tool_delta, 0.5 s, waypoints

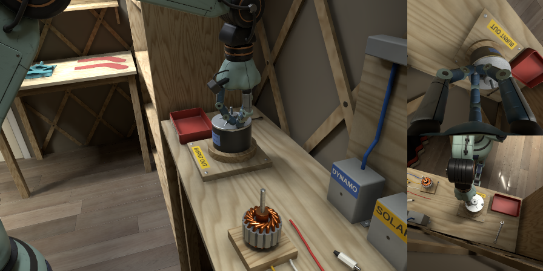R 61 314 642, -2 100 6, -37 -6 93, 5, tips 0 -10 145, 9 5 146, -9 5 146. Base. Camera 442, -3 48 88, 100 6 0

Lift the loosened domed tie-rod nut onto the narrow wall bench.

R500500496500500367495t500509495i487492491m514493492
